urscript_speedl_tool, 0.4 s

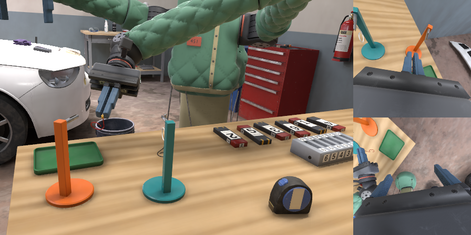R -355 15 701, 0 100 0, -98 0 22, 110. L -145 195 573, -11 55 -83, -99 -10 6, 5. Camera 340, 2 33 94, 100 -6 0

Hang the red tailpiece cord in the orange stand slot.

speedl(in_tool([0.000, 0.000, 0.000, 0.00, 0.00, 0.00]), a=5) # right
rq_move(0) # right
speedl(in_tool([0.078, 0.051, 0.027, -0.22, 0.43, 0.32]), a=5) # left
rq_move(241) # left
